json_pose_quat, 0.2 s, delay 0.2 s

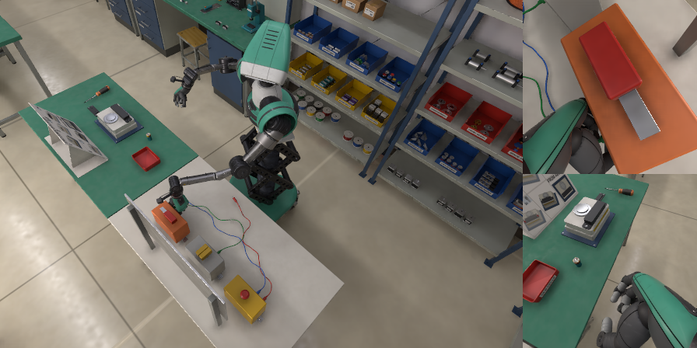R 460 -236 226, 15 55 -82, 48 -77 -42, 15, tips 17 26 106, 17 68 108, 7 43 74, -10 40 66, -21 39 59. L 604 312 40, 41 -42 -81, 45 -68 58, 0, tips 16 -36 105, 19 -57 107, 6 -45 63, -10 -43 56, -22 -42 51. Base. Camera 467 1247 1566, -20 -55 -81, -96 28 5
{"right": {"position": [0.460, -0.236, 0.226], "rotation": [0.262, -0.929, -0.220, -0.143], "gripper": 0.015, "thumb": [0.017, 0.026, 0.106], "index": [0.017, 0.068, 0.108], "middle": [0.007, 0.043, 0.074], "ring": [-0.010, 0.040, 0.066], "little": [-0.021, 0.039, 0.059]}, "left": {"position": [0.604, 0.312, 0.040], "rotation": [0.273, 0.906, 0.292, 0.137], "gripper": 0.000, "thumb": [0.016, -0.036, 0.105], "index": [0.019, -0.057, 0.107], "middle": [0.006, -0.045, 0.063], "ring": [-0.010, -0.043, 0.056], "little": [-0.022, -0.042, 0.051]}, "base": [0.000, 0.000, 0.000]}

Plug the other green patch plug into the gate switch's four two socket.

{"right": {"position": [0.462, -0.236, 0.225], "rotation": [0.262, -0.929, -0.220, -0.142], "index": [0.017, 0.069, 0.108]}, "left": {"position": [0.603, 0.309, 0.041], "rotation": [0.274, 0.907, 0.290, 0.138], "thumb": [0.020, -0.052, 0.097], "index": [0.023, -0.039, 0.095], "middle": [0.006, -0.044, 0.063], "little": [-0.021, -0.042, 0.051]}}
